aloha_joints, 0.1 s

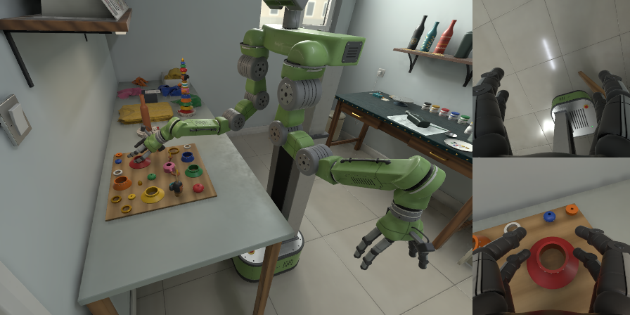R joints -15 -16 62 56 -15 -68 149, 667 -163 67, 77 -28 -57, -34 -94 1, 67, tips 18 -42 147, 18 41 147, -18 41 147, -18 -41 147. L joints 96 -11 80 53 57 -144 119, 29 660 124, -2 19 -98, 93 -36 -9, 126, tips 18 74 147, 18 -74 147, -18 -74 147, -18 74 147. Torso joints 646. Base. Camera 556 833 664, -31 -77 -56, -94 35 4
[1.682, -0.190, 1.399, 0.917, 0.993, -2.514, 2.081, 1.00, 0.018, 0.074, 0.147, 0.018, -0.074, 0.147, -0.018, -0.074, 0.147, -0.018, 0.074, 0.147, -0.258, -0.273, 1.080, 0.983, -0.262, -1.186, 2.609, 0.53, 0.018, -0.042, 0.147, 0.018, 0.041, 0.147, -0.018, 0.041, 0.147, -0.018, -0.041, 0.147, 0.646, 0.000, 0.000, 0.000]

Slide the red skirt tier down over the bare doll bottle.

[1.683, -0.190, 1.399, 0.917, 0.993, -2.513, 2.081, 1.00, 0.018, 0.074, 0.147, 0.018, -0.074, 0.147, -0.018, -0.074, 0.147, -0.018, 0.074, 0.147, -0.259, -0.269, 1.056, 0.975, -0.282, -1.157, 2.619, 0.48, 0.018, -0.036, 0.147, 0.018, 0.035, 0.147, -0.018, 0.035, 0.147, -0.018, -0.035, 0.147, 0.646, 0.000, 0.000, 0.000]
